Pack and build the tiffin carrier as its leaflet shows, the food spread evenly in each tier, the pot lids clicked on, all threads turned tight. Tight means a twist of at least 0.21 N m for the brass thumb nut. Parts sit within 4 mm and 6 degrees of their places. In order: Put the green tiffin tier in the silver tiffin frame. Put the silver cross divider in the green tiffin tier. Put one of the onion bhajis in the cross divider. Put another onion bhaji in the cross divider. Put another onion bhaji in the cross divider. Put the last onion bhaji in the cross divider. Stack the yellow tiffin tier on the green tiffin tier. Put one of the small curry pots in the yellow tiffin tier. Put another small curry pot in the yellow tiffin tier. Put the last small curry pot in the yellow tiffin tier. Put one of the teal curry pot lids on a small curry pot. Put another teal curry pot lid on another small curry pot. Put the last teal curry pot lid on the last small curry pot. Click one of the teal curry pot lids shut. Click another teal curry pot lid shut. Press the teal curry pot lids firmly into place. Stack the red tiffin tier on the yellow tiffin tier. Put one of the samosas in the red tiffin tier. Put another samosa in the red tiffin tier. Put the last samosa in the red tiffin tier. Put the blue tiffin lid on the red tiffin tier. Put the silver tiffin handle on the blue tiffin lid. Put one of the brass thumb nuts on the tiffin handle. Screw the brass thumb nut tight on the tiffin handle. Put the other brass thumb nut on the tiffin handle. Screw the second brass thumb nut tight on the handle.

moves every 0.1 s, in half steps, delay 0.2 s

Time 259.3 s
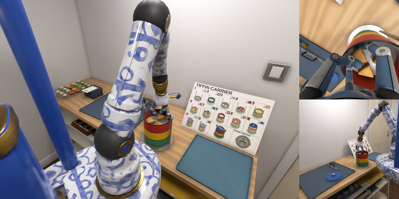C530 R518630429512597521451524416046t500523615i531518648m470518648e500508361

hold
Rt500500501i506504500m494504500
Ri507504500m493504500
Rt500500501i507504500
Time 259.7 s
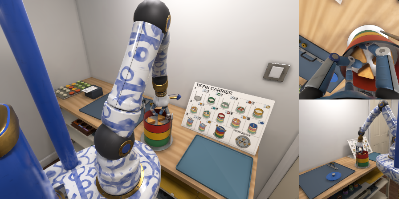C530 R518630429512597521451525416047t500523615i531518648m470518648e500508361

Rt500500499i507503500m493503500
Ri503502499m496501499
Ri501501499m498501499
Rt500500499m500500499
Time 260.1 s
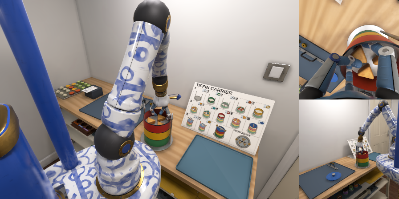C530 R518630429512597521451525416058t500523615i539522648m462522648e500508361

Rt500499500
Rt500498500
hold
Rt500499499
Rt500500498
R500496500t500501498
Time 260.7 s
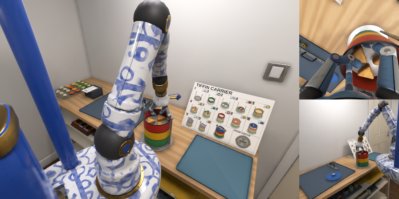C530 R518630429512597521451525416058t500521614i539523647m461523647e500508361

R499476498t500501498
R499454496t500501497
R496444493
R493450490
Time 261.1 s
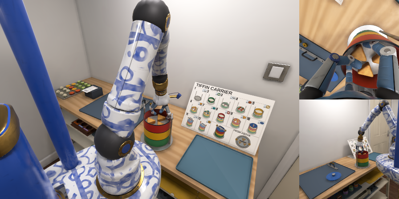C530 R518626428512597521451525416058t500522612i539523647m461523647e500508360

R493470491
Rt500500501
hold
Rt500500502
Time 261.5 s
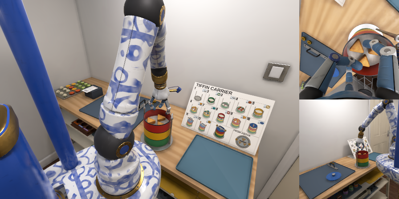C530 R517618427512597522451525416059t500523610i539523647m461523647e496504353

R500494500t500487517i487492500m513492500
R500472500t500451535
R500446500t500451532
R500428500t500464518
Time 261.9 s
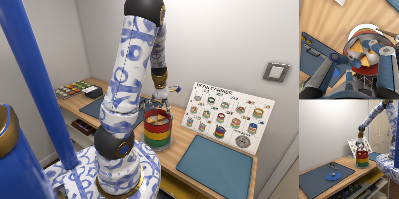C530 R517616427512597521451525416037t500509628i531518647m469518647e495503352

R500428500t500485504
R500456500
R500484500
Rt500498500
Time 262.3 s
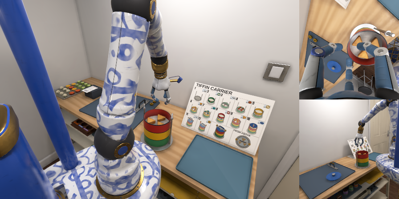C530 R517603427512597522451525417042t500473647i526515647m474515647e490501347

R500500500
hold
B499502500
B498507500
B497513500
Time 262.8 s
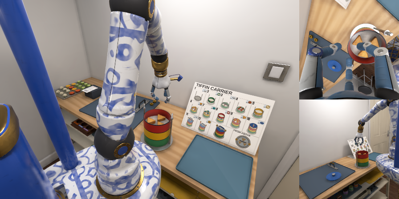C530 R517603427512597521451525416043t500471646i526515647m474515647e489501346

B495519500
B494523500
B492528500
B491532501
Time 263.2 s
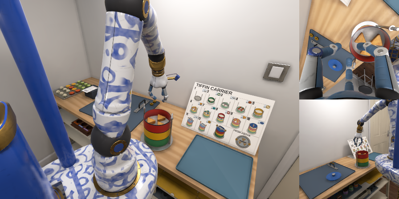C530 R512603430512597521451524416043t500471646i526515647m474515647e483501350

B490536501
B490540501
B489542500
B488544500
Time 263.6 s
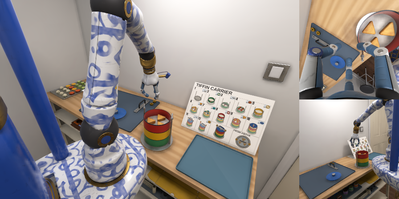C530 R502603438512597521451525416043t500471646i526515647m474515647e474501357

B487545500
B487546501
B488546501
B488545500
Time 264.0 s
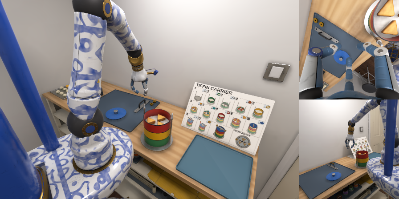C530 R485603450512597521451524416043t500471646i526515647m474515647e455501371

B488544500
B488542501
B490539501
B491535500
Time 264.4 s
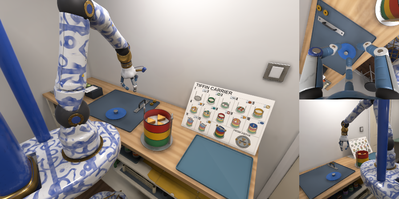C530 R469603462512597521451525416043t500471646i526515647m474515647e439501382

B492532500
B492526500
B494522500
B495517500
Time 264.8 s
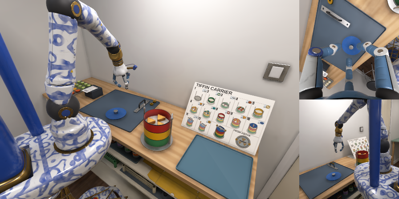C530 R457603471512597521451524416043t500471646i526515647m474515647e428501390

B497512500
B498506500
hold
hold
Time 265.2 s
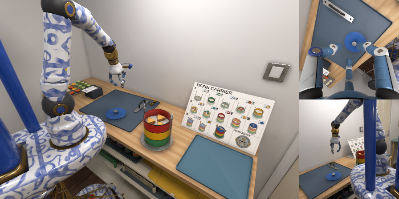C530 R451603475512597521451524416043t500471646i526515647m474515647e424501393

hold
R498498501500502500500
R496488501499516504500
R490480503498532509500
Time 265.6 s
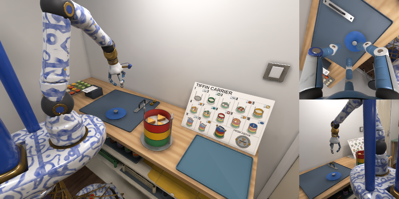C530 R451603475512597521451524416043t500471646i526515647m474515647e423501393

R485484504499550513500
R483496505499560517500
R483506505497564518500
R481516505496566516500
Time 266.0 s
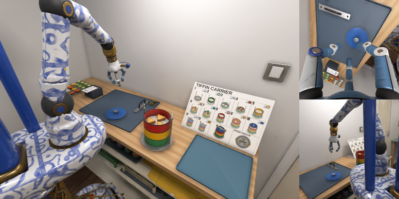C530 R448600475510598517425519437043t500471646i526515647m474515647e423501394

R479526506496566514500
R479534506495566512500
R481546507495568512500
R481558505495568510500
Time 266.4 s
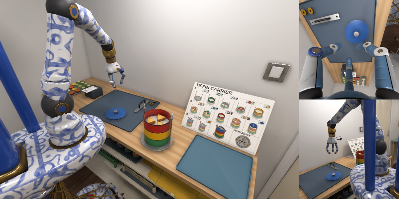C530 R444604476506599511404509473043t500471646i526515647m474515647e425502398

R481576505493566510500
R482590503492564509500
R485604504493556506500
R487608504497546503500
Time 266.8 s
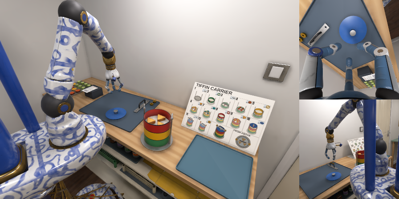C530 R440621477502600503404501526043t500471646i526515647m474515647e430508411

R490608503499532502500
R494602500499522502500
R498582499500512500500
R500556500
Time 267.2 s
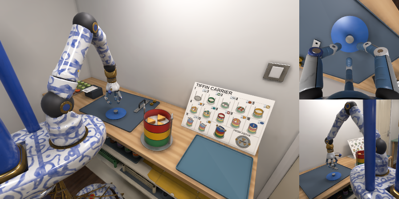C530 R438641478500600500413500549043t500471646i526515647m474515647e432515422

R499530498
R500510500500500500500
hold
hold
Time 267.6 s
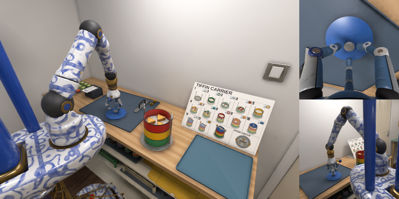C530 R437652478500600500415500552043t500471646i526515647m474515647e434522431

R500514500
R499530498
R500536500
R500530500
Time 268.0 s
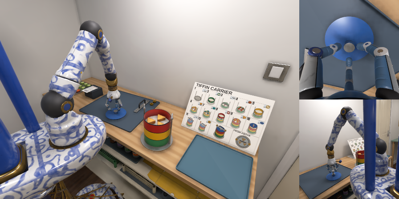C530 R437655478500600500415500552043t500471646i526515647m474515647e434524432

R500518500
hold
R500500500502500499500
hold
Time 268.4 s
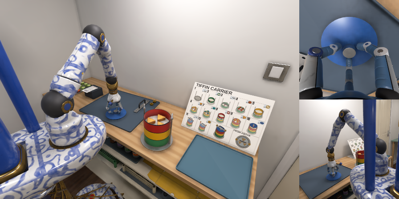C530 R437659478500600500415500552043t500471646i526515647m474515647e435527435

hold
Rt500503500i497499500m503499500
Rt500505500i495498500m505498500
hold
Rt500505500i496497500m505497500
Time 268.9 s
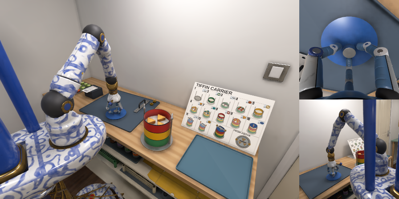C530 R437659478500600500415500552039t500473646i524514647m476514647e434527435

Rt500505500i496497500m504497500
Rt500505500i496497500m504497500
Rt500499500i498499500m505497500
Rt500503499i495497498m505497498
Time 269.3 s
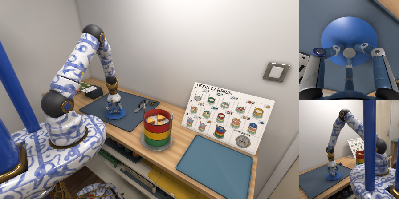C530 R437659478500600500415500552029t500477647i520512647m481511648e434527435

Rt500510496i487493494m512493494
Rt500513495i485491492m514492492
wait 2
R501470498500502500500
R505436495500504500500
R513410488500508500500t500512494i485491492m514492492
R522398481500514500500t500513494i484491491m515491491
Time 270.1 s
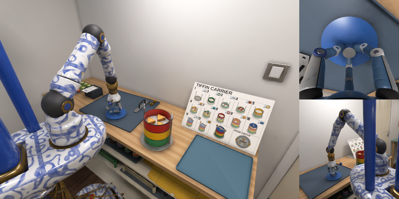C530 R438655478500600500415500553026t500479647i519511646m482510646e434523431

R532394474501520502500t500514493i482490490m517490490
R540398466499526502500t500516493i480488489m519489489
R549406459498532501500
R555412453498536501500
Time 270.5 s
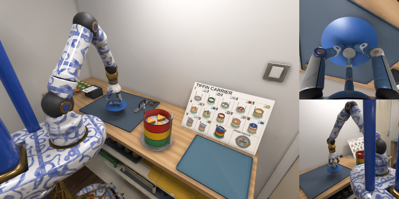C530 R443634473500600501422499562026t500479646i518511646m482510646e432511415

R560422449498536501500
R562430449498538501500
R562442449500540500500
R562448449500540500500
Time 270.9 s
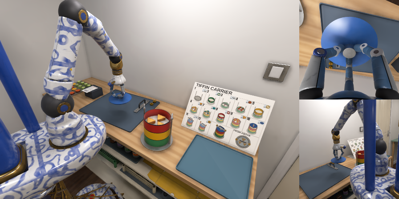C530 R454617463500600500439500580025t500479646i518511646m482510646e428504402

R562456449498538501500
R562460449498538501500
R562466449498538501500
R560470449500538500500
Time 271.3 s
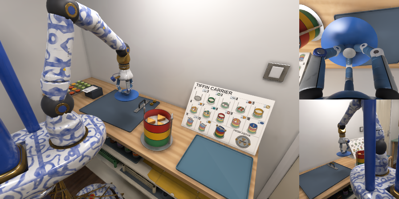C530 R467606452500600500464500593025t500479646i518511646m482510646e426501394

R560476449500538500500
R560478449500538500500
R560482449498538501500
R562486449498538499500
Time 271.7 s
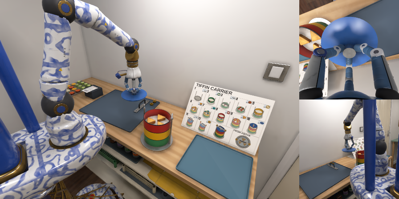C530 R480601441500600501492499600025t500479646i518511646m482510646e427501391

R562490449498538499500
R560492449499538498500
R560494449500538500500
R560498449500538500500
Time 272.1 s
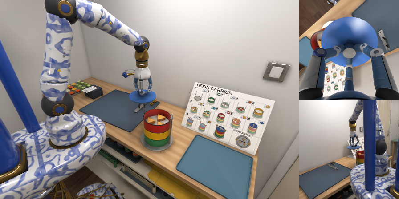C530 R493598430500600500519500598025t500479646i518511646m482510646e431502390

R560508449499538498500
R553518454499534498500
R540526466499526498500
R526530476498518501500
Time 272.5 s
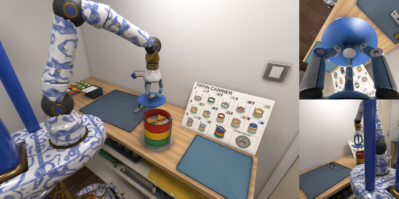C530 R504599421499600500543500590025t500479646i518511646m482510646e435503390

R513520488
R505506496499502498500
hold
R498498501
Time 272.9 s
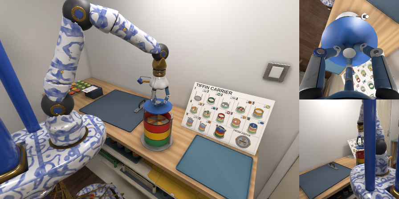C530 R510604415499600499555501584025t500479646i518511646m482510646e441505391

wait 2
R498498501
hold
R498500501
hold
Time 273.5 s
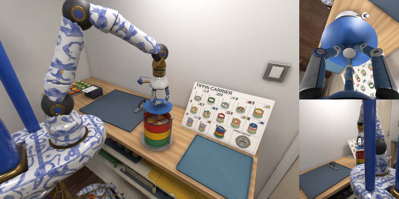C530 R510604415500600499555501584025t500479646i518511646m482510646e440505391

hold
hold
R499524496501500502500
R498550492
R498558494499500502500
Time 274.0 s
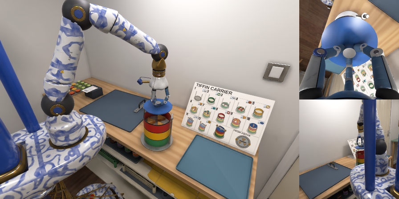C530 R510605415500600499555500584025t500479646i518511646m482510646e441506391

R499548498e520512517
R499528498500500500500
hold
hold
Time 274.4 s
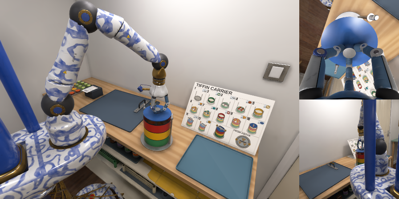C530 R509616414498600499555502584025t500479646i518511646m482510646e446508394

R500498500
hold
R500504500
R500508500
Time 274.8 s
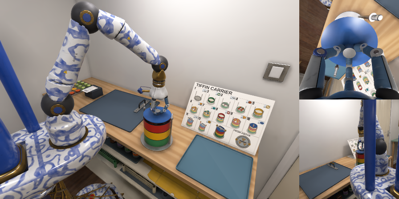C530 R509616414498600499555502584025t500479646i518511646m482510646e446508394

R500510500
R500510500
R500508500i481487489
R500506500
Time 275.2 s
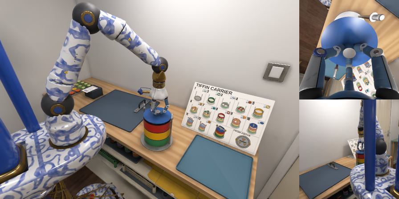C530 R509618414498600499555502584025t500479646i518511646m482510646e446509394

R498504501
hold
hold
hold
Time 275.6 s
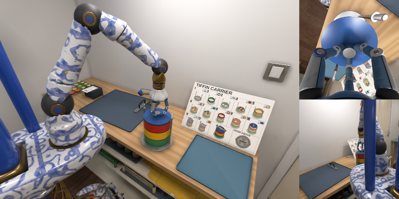C530 R509620414498600499555501584025t500479646i519510646m482510646e447509395

Rt500508496i490493495m510494495
Rt500499500i499500500m501500500
Ri501500500m499500500
Rt500499500i501501500m499501500
Rt500499500i501501500m498501500
Rt500498500i502501500m498501500
Rt500497500i502502500m498502500
Rm498501500
Rm498501500
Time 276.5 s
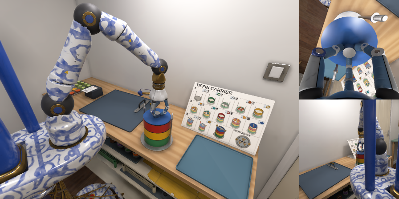C530 R509620414498600499555501584032t500476647i522512647m479512647e447509395

hold
R500494500
R500482500
R500468500
R500454500
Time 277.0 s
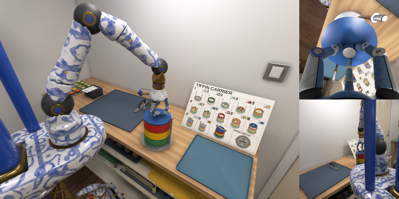C530 R509619414498600499555502584036t500474647i523513647m477513647e446508394

R500458500
R500476500
hold
hold
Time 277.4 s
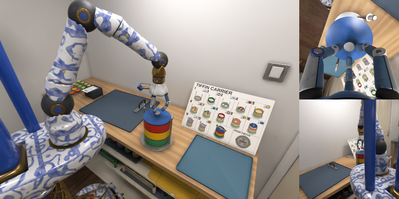C530 R509611414499600499555501584037t500474647i523513647m477513647e443507393

R494490516500508500500t500498500i502501500m498501500
R490478536500518500500t500496500i503502500m497502500
R483478557500528500500
R480486570500534500500t500498500
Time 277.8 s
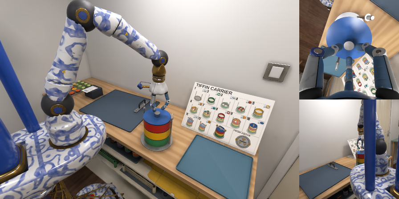C530 R509609416498600499558501581038t500473647i523514647m477513647e442506394

R478494577500536500500
R478500577500536500500
R478504575500536500500
R478504575502536499500
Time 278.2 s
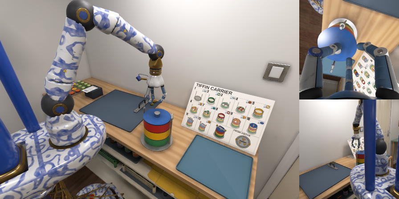C530 R505607429499600499574502568043t500470647i526515647m474515647e440507398

R478506575502538499500
R478508577500538500500
R478512575500536500500
R478514575501536498500
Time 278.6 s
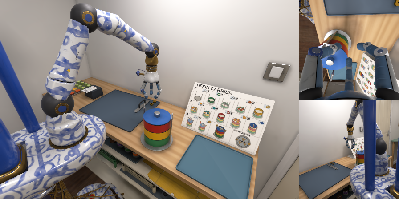C530 R500608447499600499591502542044t500470647i526515647m474515647e440510407

R478516575501536498500
R478518575502536499500
R478522577502536499500
R478526577500536500500
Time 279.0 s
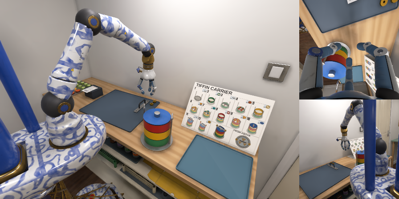C530 R496611463499600499599501517044t500470647i526515647m474515647e440514416

R478530575500538500500
R480534574501536498500
R478540575501536498500
R478546577502536499500
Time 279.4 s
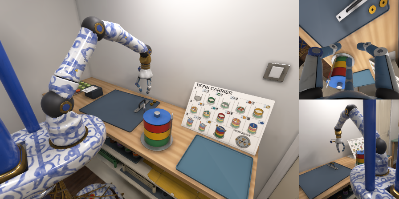C530 R491617479499600499599501490044t500470647i526515647m474515647e439522427

R480558576502536499500
R479568573502536499500
R482576559501530498500
R487580548501522498500
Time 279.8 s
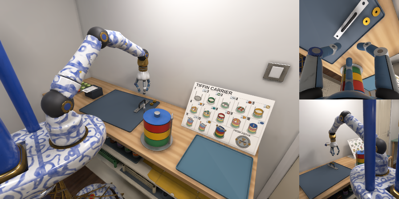C530 R487628495499600499593500464044t500470647i526515647m474515647e439534439

R494570529504514499500
R498554513
R499528502502502499500
R500510500
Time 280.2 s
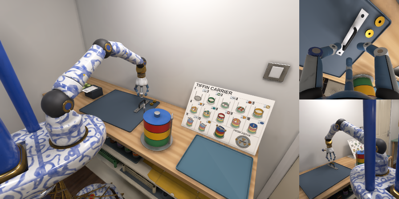C530 R484643504500600500587500450044t500470647i526515647m474515647e439545446

hold
hold
hold
hold
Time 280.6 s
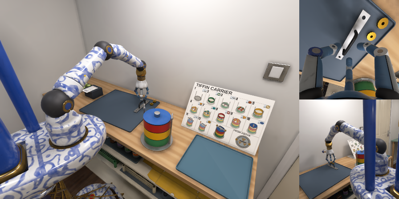C530 R484646504500600500587500450044t500470647i526515647m474515647e439546446

R501524496500498500500
R500548494
R501556496500498500500
R501548498
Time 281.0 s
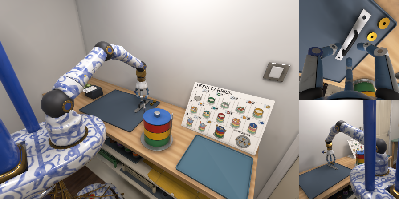C530 R484651503500600500587500451044t500470647i526515647m474515647e440548447

R499528498
R500510500
hold
hold
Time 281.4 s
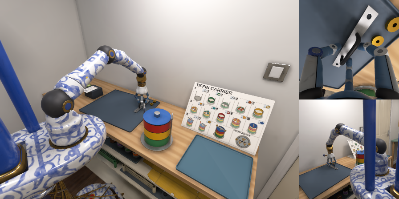C530 R485657503500600500587500451044t500470647i526515647m474515647e441552448

Rt500505500i495497500m504497500
hold
Rt500505500i495497500m504497500
Rt500505500i495497500m505497500
Rt500505500i495497500m505498500
